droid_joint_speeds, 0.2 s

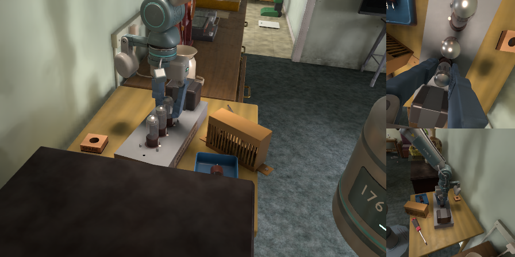R joints 48 52 90 0 38 83, 439 -448 87, -1 1 -100, 76 -64 -1, 27. Torso joints 265. Base. Camera 672 227 519, -36 -75 -56, -92 39 7

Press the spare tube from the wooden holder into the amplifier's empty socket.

[0.00, 0.02, 0.00, 0.00, -0.02, 0.00, 1.00, 0.000, 0.000, 0.000, 0.00]
